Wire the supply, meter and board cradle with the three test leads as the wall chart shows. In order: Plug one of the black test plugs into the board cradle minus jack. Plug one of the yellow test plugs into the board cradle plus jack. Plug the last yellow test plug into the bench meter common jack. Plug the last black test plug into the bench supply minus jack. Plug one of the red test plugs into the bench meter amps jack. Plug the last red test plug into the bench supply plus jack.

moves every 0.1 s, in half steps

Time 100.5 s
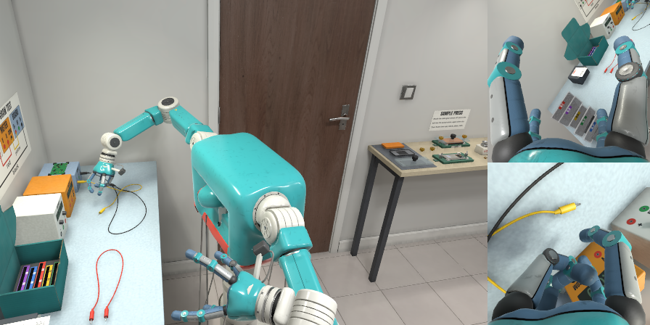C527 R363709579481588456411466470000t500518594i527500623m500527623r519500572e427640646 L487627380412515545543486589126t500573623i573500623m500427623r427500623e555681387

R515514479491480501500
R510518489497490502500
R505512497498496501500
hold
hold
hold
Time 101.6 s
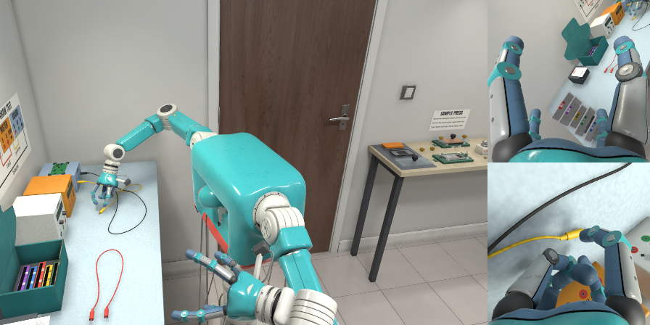C527 R367721575484587453418462458000t500518594i527500623m500527623r519500572e425649646 L487627380412515545543486589126t500573623i573500623m500427623r427500623e555681387

R505528497501498502500
R503520501
R503518501
R501510502
Ri500500501
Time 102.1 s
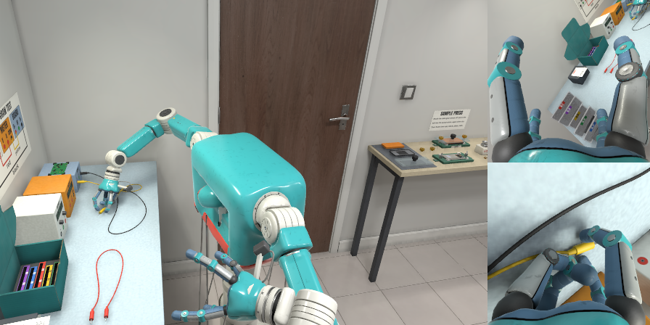C527 R368726574483587453419461457000t500518595i527500622m500527623r519500571e425653645 L487627380412515545543486589126t500573623i573500623m500427623r427500623e555680387

R501504502500500500500i499500502
Ri498500502
Ri498500503
R501504502502500499500i498500502
R501498502500504493500
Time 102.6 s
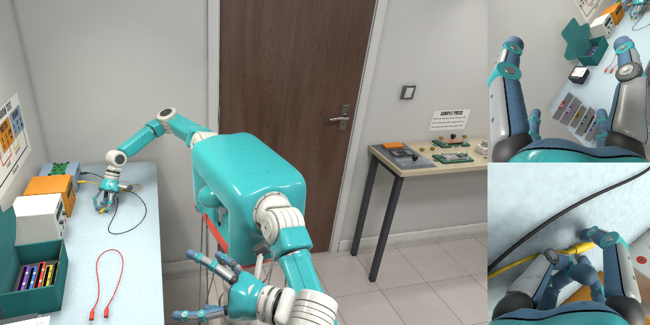C527 R368726574483586452419460457000t500518594i526500624m500527623r519500571e425652646 L487627380412515545543486589126t500573623i573500623m500427623r427500623e555681387

R504492502500506488500i499500500
R503492501499504491500i499500498
Ri500500498
Ri501500499
Ri502500500
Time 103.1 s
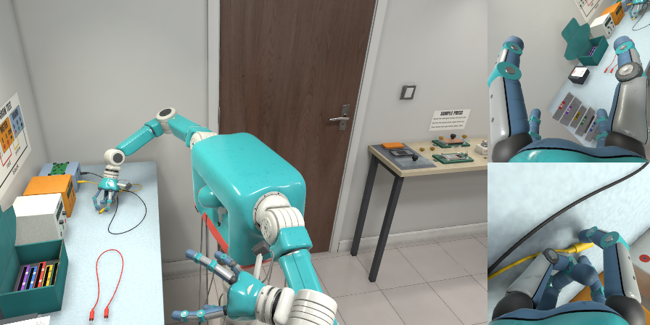C527 R369725575487587452415465460000t500518595i525500623m500527623r519500571e425652645 L487627380412515545543486589126t500573623i573500623m500427623r427500623e555681387

R503496501i492500500m500491501
Ri484500498m500487500
Ri477500489m500477489
R500498500i477500488m500477488
Ri479500486m500478487
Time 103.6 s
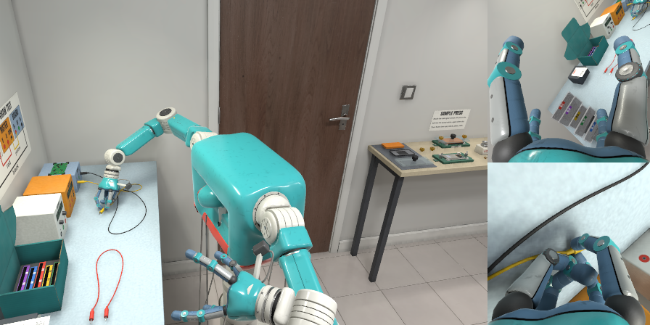C527 R369725575487587452415465460000t500518594i512500620m500516621r519500571e425652645 L487627380412515545543486589126t500573623i573500623m500427623r427500623e555681387

Ri479500485m500479486
hold
Ri481500487
Ri483500488m500477486
Rm500477485
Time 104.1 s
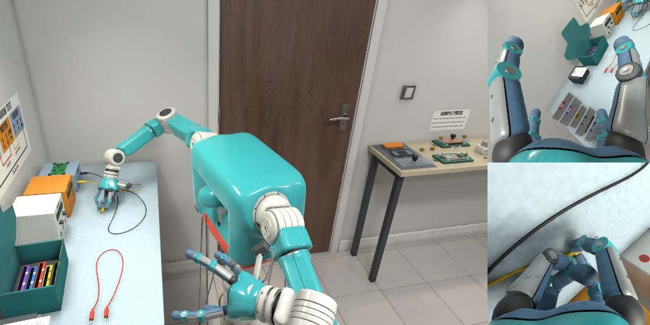C527 R369725575487587452415465460000t500518595i510500619m500517621r519500571e425652645 L487627380412515545543486589126t500573623i573500623m500427623r427500623e555681387

Ri484500489m499476485
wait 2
Ri511500499m500508499
Rm500511498
Ri511500498m500511497
Ri512500498m500513500
